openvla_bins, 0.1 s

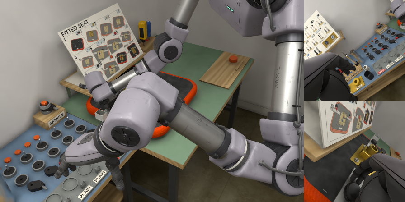R -187 15 1310, 3 78 62, 42 -58 70, 46, tips 12 15 124, 23 76 125, 5 77 126, -12 42 59, -28 40 53. L -116 154 599, -1 83 56, 87 28 -41, 96, tips 15 12 123, 26 -105 124, 5 -106 125, -16 -106 122, -40 -102 103. Base. Camera 893, -3 -79 -62

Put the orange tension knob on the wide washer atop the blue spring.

128 126 127 128 128 128 125 129 129 128 128 127 128 128 128 128 128 127 130 128 127 130 128 128 128 128 128 128 255 128 128 128 128 128 128 128 128 128 128 128 128 128 128 128 128 128 128
